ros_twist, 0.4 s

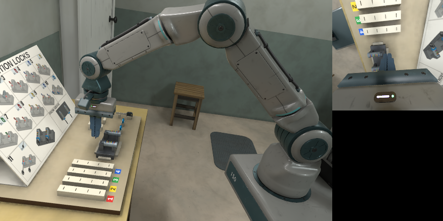R 603 -215 928, 0 0 -100, 98 -22 0, 1. Base. Camera 572 464 1390, -23 -85 -47, -97 19 14

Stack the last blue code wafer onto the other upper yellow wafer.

twist: {linear: {x: -0.094, y: -0.118, z: -0.006}, angular: {x: 0.00, y: 0.00, z: 0.00}}
gripper: {position: 0.000}
cmd_vel: {linear: {x: 0.000, y: 0.000}, angular: {z: 0.000}}
